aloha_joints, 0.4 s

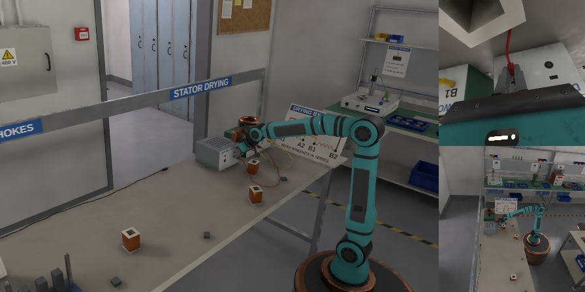R joints -15 2 110 -3 33 5, 758 177 66, 56 12 -82, -21 98 0, 12. Base. Camera -643 1427 949, 72 -57 -40, -60 -80 6
[-0.258, 0.030, 1.922, -0.052, 0.573, 0.085, 0.11, 0.000, 0.000, 0.000]

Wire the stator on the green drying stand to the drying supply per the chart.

[-0.258, 0.028, 1.929, -0.057, 0.555, 0.090, 0.36, 0.000, 0.000, 0.000]
